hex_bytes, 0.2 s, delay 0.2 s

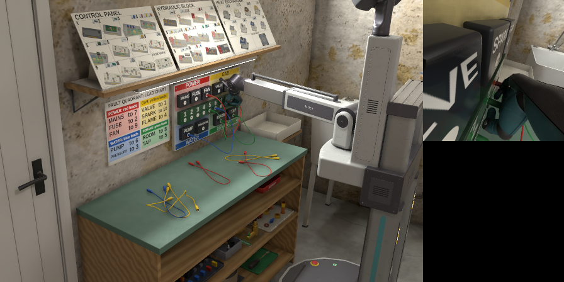R 112 806 2591, -41 89 21, 60 9 80, 6, tips 17 30 104, 18 66 105, 6 36 87, -9 32 78, -18 32 70. Base. Camera 1027, 1 37 93, 100 -2 0

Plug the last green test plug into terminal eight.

7C2801753800800800ED6800800800800800800800800800800800800800800800800800800
